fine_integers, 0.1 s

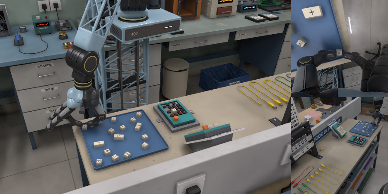R 496 -459 19, -4 -7 -100, -45 -89 8, 15, tips 0 -20 158, 30 124 157, 0 18 160, -30 125 157. Camera 1317 -691 686, -71 44 -55, 52 86 1
49640,-45902,1862,29756,-7131,-313,1517,0,-2050,15800,3034,12437,15728,0,1797,16002,-3034,12454,15719

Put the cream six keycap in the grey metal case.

49595,-45908,1577,29751,-7122,-287,1306,0,-1850,15800,3034,12369,15769,0,1597,16002,-3034,12452,15731
